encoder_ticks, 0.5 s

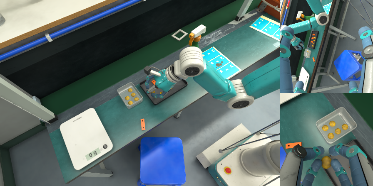R joints 25 10 39 113 -6 -102 131, 457 -544 127, 47 -33 -82, -88 -28 -39, 20, tips 0 -14 122, 15 0 121, 0 20 123, -20 0 123. L joints 54 35 -26 97 -65 87 -156, 402 61 295, -38 -80 -47, -82 53 -24, 126, tips 0 73 123, 73 0 123, 0 -73 123, -73 0 123. Torso joints 407. Camera 631 -283 683, -21 -43 -88, -85 53 -6
2334,2165,2489,3332,1984,891,3541,20,0,-14,122,15,0,121,0,20,123,-20,0,123,2660,2442,1756,3155,1306,3040,268,126,0,73,123,73,0,123,0,-73,123,-73,0,123,407

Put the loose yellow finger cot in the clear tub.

2400,2311,2540,3062,2184,960,3315,6,0,-14,121,14,0,121,0,15,121,-15,0,121,2661,2442,1756,3155,1306,3040,268,126,0,73,123,73,0,123,0,-73,123,-73,0,123,407
